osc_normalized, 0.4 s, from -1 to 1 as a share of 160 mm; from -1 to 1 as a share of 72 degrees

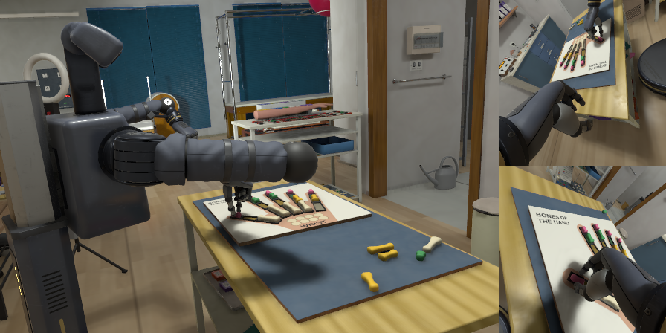R 440 -15 45, 0 0 -100, 92 39 0, 9, tips 15 29 124, 16 62 125, 7 45 63, -10 42 56, -22 42 51. L 520 410 162, 0 0 -100, -24 97 0, 20, tips 15 -23 125, 15 -71 126, 7 -44 74, -10 -41 66, -21 -39 60. Base. Camera -249 -1002 463, 59 77 -23, 78 -62 -8

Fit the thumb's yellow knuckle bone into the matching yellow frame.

[0.013, -0.070, 0.141, -0.005, -0.005, 0.014, 0.79, 0.000, 0.000, 0.000, -0.004, 0.017, -0.001, 0.000, -0.014, 0.040, 0.003, -0.011, 0.037, -0.002, -0.008, 0.033, 0.000, 0.000, 0.000, 0.000, 0.000, 0.000, 0.59, 0.000, 0.000, 0.000, 0.000, 0.000, 0.000, 0.000, 0.000, 0.000, 0.000, 0.000, 0.000, 0.000, 0.000, 0.000, 0.000, 0.000, 0.000]
